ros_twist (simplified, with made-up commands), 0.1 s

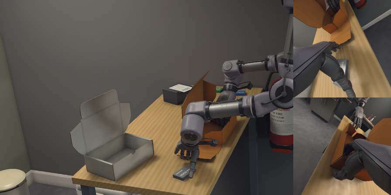R 385 -118 866, 2 4 -100, 12 99 4, 60, tips 15 10 124, 24 84 125, 5 85 125, -14 84 122, -36 85 109. L 409 321 866, 13 13 -98, -36 93 8, 96, tips 15 31 111, 28 -124 112, 5 -124 113, -18 -124 110, -43 -118 90. Base. Camera -124 1624 1665, 44 -83 -34, -90 -43 -11

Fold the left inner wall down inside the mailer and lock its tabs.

right_twist: {linear: {x: 0.000, y: 0.000, z: 0.000}, angular: {x: 0.00, y: 0.00, z: 0.00}}
right_gripper: {position: 0.062}
right_thumb: {thumb_x: 0.000, thumb_y: 0.000, thumb_z: 0.000}
right_index: {index_x: 0.000, index_y: 0.000, index_z: 0.000}
right_middle: {middle_x: 0.000, middle_y: 0.000, middle_z: 0.000}
right_ring: {ring_x: 0.000, ring_y: 0.000, ring_z: 0.000}
right_little: {little_x: 0.000, little_y: 0.000, little_z: 0.000}
left_twist: {linear: {x: 0.008, y: -0.055, z: 0.048}, angular: {x: -0.41, y: -0.18, z: -0.08}}
left_gripper: {position: 0.096}
left_thumb: {thumb_x: 0.000, thumb_y: 0.000, thumb_z: 0.000}
left_index: {index_x: 0.000, index_y: 0.000, index_z: 0.000}
left_middle: {middle_x: 0.000, middle_y: 0.000, middle_z: 0.000}
left_ring: {ring_x: 0.000, ring_y: 0.000, ring_z: 0.000}
left_little: {little_x: 0.000, little_y: 0.000, little_z: 0.000}
cmd_vel: {linear: {x: 0.000, y: 0.000}, angular: {z: 0.00}}
